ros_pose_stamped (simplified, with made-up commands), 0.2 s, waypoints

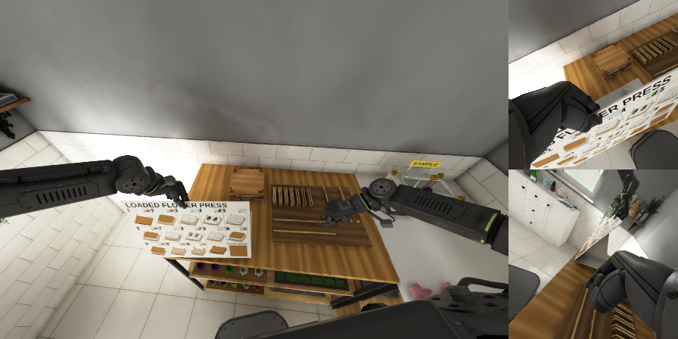R 355 -311 1041, -12 23 -97, 26 95 19, 0, tips 18 37 67, 15 40 104, 5 36 63, -9 34 55, -19 33 50. L 474 159 1119, -36 -24 -90, -93 15 33, 0, tips 13 -32 104, 21 -42 105, 4 -43 105, -8 -36 47, -18 -35 43. Base. Head -10 46. Camera 133 -14 1598, 69 -12 -72, -17 -99 0
right_pose: {position: {x: 0.3551, y: -0.3107, z: 1.0406}, orientation: {x: -0.123, y: -0.984, z: -0.106, w: 0.072}}
right_gripper: {position: 0.0000}
right_thumb: {thumb_x: 0.0178, thumb_y: 0.0374, thumb_z: 0.0672}
right_index: {index_x: 0.0147, index_y: 0.0399, index_z: 0.1044}
right_middle: {middle_x: 0.0054, middle_y: 0.0361, middle_z: 0.0626}
right_ring: {ring_x: -0.0086, ring_y: 0.0338, ring_z: 0.0552}
right_little: {little_x: -0.0186, little_y: 0.0329, little_z: 0.0501}
left_pose: {position: {x: 0.4736, y: 0.1588, z: 1.1189}, orientation: {x: 0.653, y: -0.725, z: -0.032, w: 0.216}}
left_gripper: {position: 0.0000}
left_thumb: {thumb_x: 0.0126, thumb_y: -0.0325, thumb_z: 0.1041}
left_index: {index_x: 0.0206, index_y: -0.0416, index_z: 0.1053}
left_middle: {middle_x: 0.0044, middle_y: -0.0425, middle_z: 0.1050}
left_ring: {ring_x: -0.0082, ring_y: -0.0360, ring_z: 0.0469}
left_little: {little_x: -0.0183, little_y: -0.0347, little_z: 0.0431}
base: {forward: 0.0000, left: 0.0000, turn_left: 0.000}
head: {pan: -0.171, tilt: 0.798}

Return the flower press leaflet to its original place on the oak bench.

right_pose: {position: {x: 0.3551, y: -0.3114, z: 1.0405}, orientation: {x: -0.123, y: -0.984, z: -0.107, w: 0.072}}
right_thumb: {thumb_x: 0.0178, thumb_y: 0.0375, thumb_z: 0.0672}
right_index: {index_x: 0.0140, index_y: 0.0404, index_z: 0.1043}
right_middle: {middle_x: 0.0052, middle_y: 0.0369, middle_z: 0.0634}
right_ring: {ring_x: -0.0086, ring_y: 0.0338, ring_z: 0.0551}
right_little: {little_x: -0.0186, little_y: 0.0330, little_z: 0.0501}
left_pose: {position: {x: 0.4738, y: 0.1168, z: 1.1204}, orientation: {x: 0.629, y: -0.745, z: -0.037, w: 0.219}}
left_thumb: {thumb_x: 0.0182, thumb_y: -0.0635, thumb_z: 0.0862}
left_index: {index_x: 0.0143, index_y: -0.0250, index_z: 0.0965}
left_middle: {middle_x: 0.0033, middle_y: -0.0286, middle_z: 0.0971}
left_ring: {ring_x: -0.0083, ring_y: -0.0353, ring_z: 0.0466}
left_little: {little_x: -0.0178, little_y: -0.0340, little_z: 0.0437}
base: {forward: 0.0001, left: 0.0000, turn_left: 0.000}
